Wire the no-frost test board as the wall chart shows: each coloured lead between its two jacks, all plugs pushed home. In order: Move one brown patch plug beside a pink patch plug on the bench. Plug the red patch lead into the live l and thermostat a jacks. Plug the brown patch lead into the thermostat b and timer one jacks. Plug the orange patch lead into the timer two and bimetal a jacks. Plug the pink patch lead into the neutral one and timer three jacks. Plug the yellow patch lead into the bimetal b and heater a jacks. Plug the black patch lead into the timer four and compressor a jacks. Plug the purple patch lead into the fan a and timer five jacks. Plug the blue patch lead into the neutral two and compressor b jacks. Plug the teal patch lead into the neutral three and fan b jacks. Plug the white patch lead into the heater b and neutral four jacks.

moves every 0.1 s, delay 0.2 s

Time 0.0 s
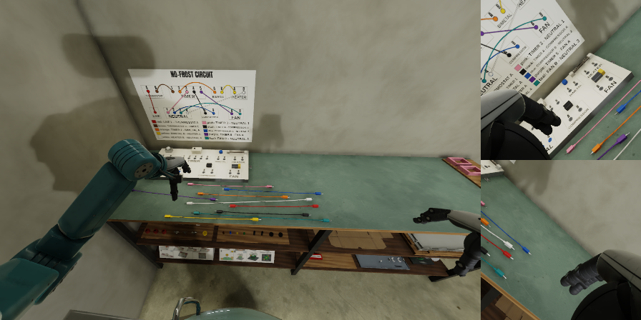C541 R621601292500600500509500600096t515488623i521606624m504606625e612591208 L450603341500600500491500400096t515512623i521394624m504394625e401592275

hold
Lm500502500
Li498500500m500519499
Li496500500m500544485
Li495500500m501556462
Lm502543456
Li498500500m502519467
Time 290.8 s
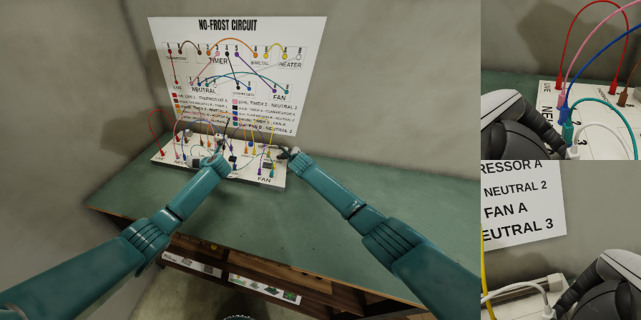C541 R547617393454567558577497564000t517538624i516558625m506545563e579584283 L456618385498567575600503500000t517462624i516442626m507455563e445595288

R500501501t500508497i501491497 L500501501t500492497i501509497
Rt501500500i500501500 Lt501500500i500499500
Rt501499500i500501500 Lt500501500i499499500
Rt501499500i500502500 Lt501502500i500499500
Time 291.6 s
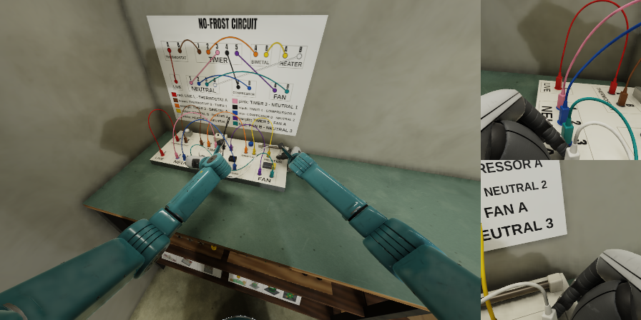C541 R547617392454567558577497564004t517534625i516561626m506545563e580585282 L456617384498567575600503500004t517465624i516439626m507455563e445595287

Ri500503500m500499504 Lm499502507
Rm500499507 Lm499502506
Rm500500505 Lm500499503
Rt500501500m500500505 Lm500500502
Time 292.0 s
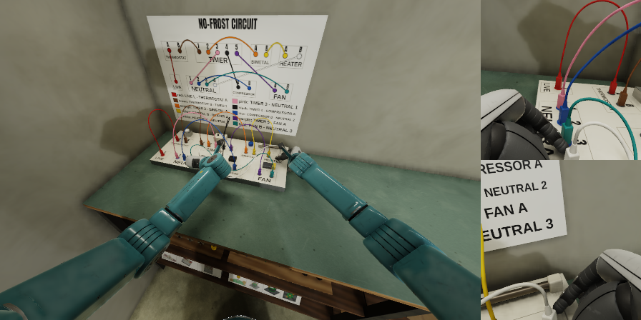C541 R547617392454567558577497564015t515526625i515567626m506544568e580585282 L456617384498567575600503500013t515473624i515433625m506456569e445595287

Lm500500502
Lm500501503
Rm500500501 Lm500500502
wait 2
L500500499
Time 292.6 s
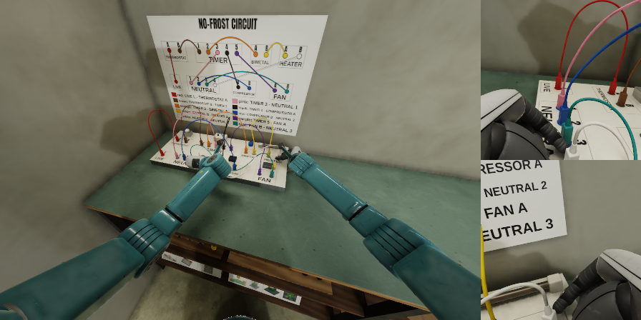C541 R547617392454567558577497564014t515527625i515567626m506543574e580584282 L456617384498567575600503500013t515473624i515433625m506457574e445595287

R500500499
hold
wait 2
R503493495 L500493494
R506485489 L499486487e491504496
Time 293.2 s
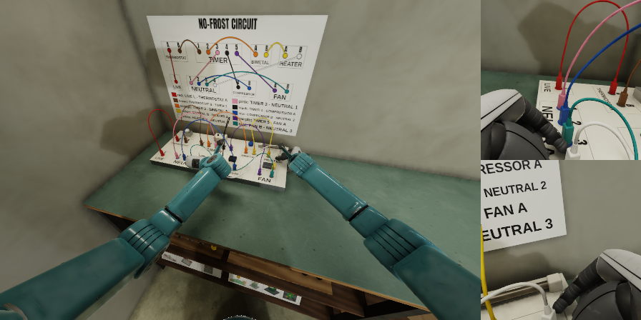C541 R547617392454567558577497564014t515527625i515567626m506543574e580585282 L456617384498567575600503500013t515473624i515433625m506456574e444595287

R506480484498500499500 L499483484499500499500
R503479481497500499500e518495495 L497483485497500498500
R497478476496500499500e518496495 L496484486496501498500
R494476472496500499500e516498494 L495485485496503498500
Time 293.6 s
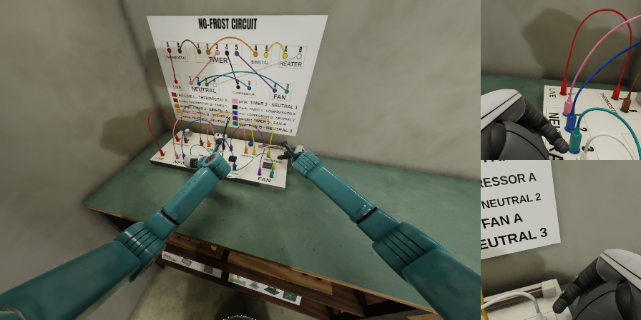C541 R549612388454568558577498564014t515527625i515567626m506543574e585585280 L455613380499567574600502500013t515473624i515433625m506456574e442597285

R492477469e513500493 L494487484497507499500
R491478470 L493488485498512500500
R492483472 L493490486500516500500
R492487474 L494491488500519500500
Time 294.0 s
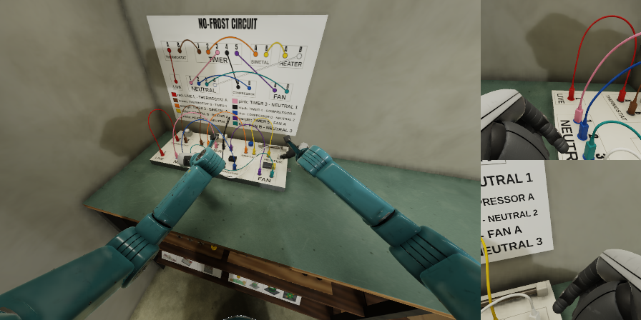C541 R547602377455571555577499564014t515527625i515567626m506543574e592584277 L454606373504570571600499494013t515473624i515433625m506456574e437598283

R493492475 L494492490500520500500
R492496474 L494492490500520500500
R492498473e506504491 L494492490500520500500e464497486
R492500472e506504491 L494492490500520500500e464494487
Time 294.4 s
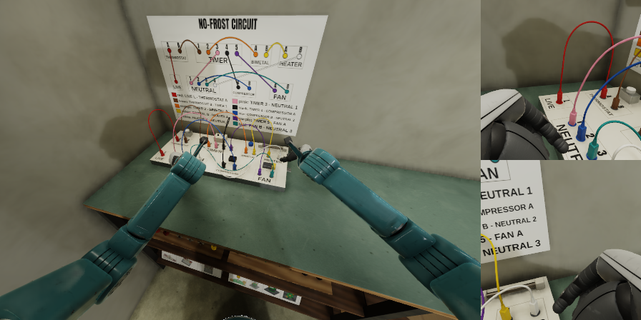C541 R544596366455571555577499564014t515527625i515567626m506543574e595586273 L452603368522571567595500469013t515473624i515433625m506456574e425601276

R492500472e505505491 L494491490500520500500e465492487
R492501472 L494492490500520500500e466491486
R493500473 L494493490500520500500e466488486
R492501473 L494494490500520500500
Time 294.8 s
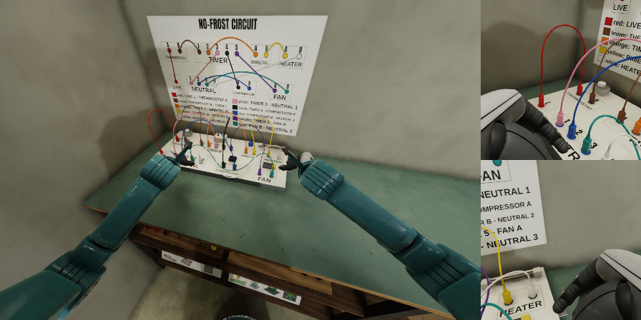C541 R540596354455571555577499564014t515527625i515567626m506543574e597588270 L450599364540571558583500444013t515473624i515433625m506456574e411599271

R492500472 L494496489500520500500
R492500472 L494497489500520500500
R492500472 L494499489500520500500
R492499474e499505495 L494498490499519499500
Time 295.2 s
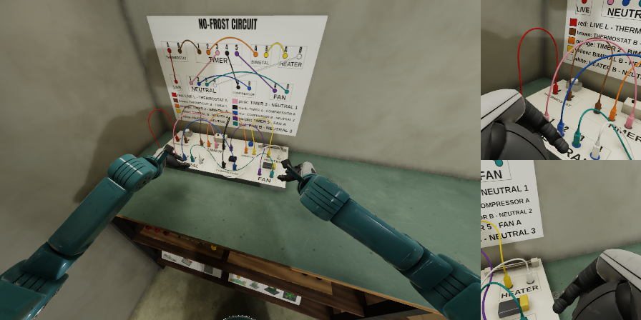C541 R537596342455571555577500564014t515527625i515567626m506543574e598591266 L448597359555571545563500422013t515473624i515433625m506456574e397594265

R495489484e498499504 L496488493499512499500
R498477494e496494512 L499477497
R500471500e494491516 L501471500
R500472501e494490516 L500472501500500500500
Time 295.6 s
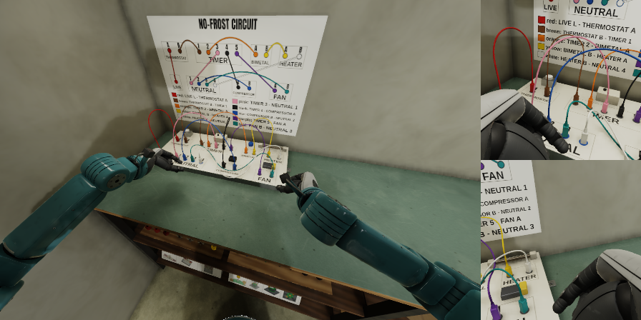C541 R535594332455571555577499564014t515527625i515567626m506543574e597592264 L447594354564571530542499409013t515473624i515433625m506456574e387586261

R500482500 L499482500
R500493500
R500499500
L501500500
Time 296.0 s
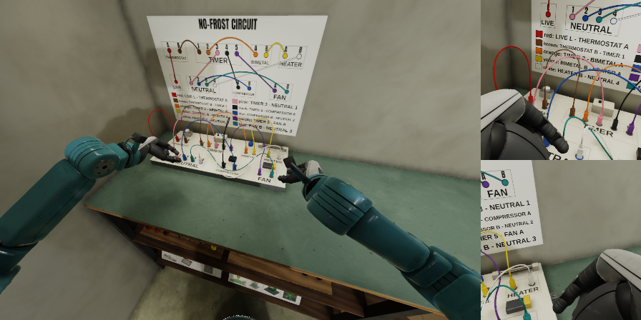C541 R534584332455571555577500564014t515527625i515567626m506543574e595589270 L447584354564571529542500409013t515473624i515433625m506456574e385582265

hold
hold
hold
hold
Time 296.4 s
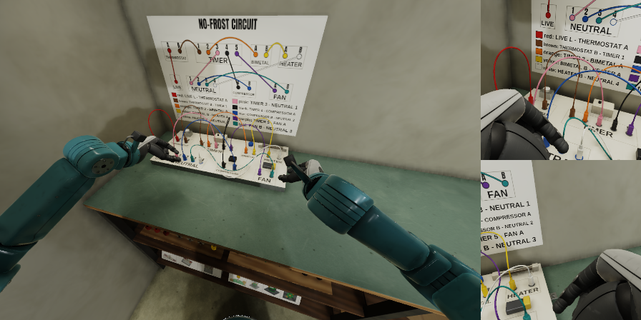C541 R534583332455571554577500564014t515527625i515567626m506543574e595589270 L447584354564571529542500409013t515473624i515433625m506456574e385582265

hold
hold
hold
hold
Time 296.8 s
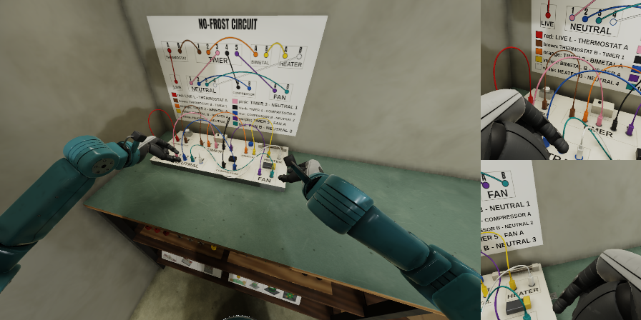C541 R534583332455571554577500564014t515527625i515567626m506543574e595589270 L447584354564571529542500409013t515473624i515433625m506456574e385582265

done
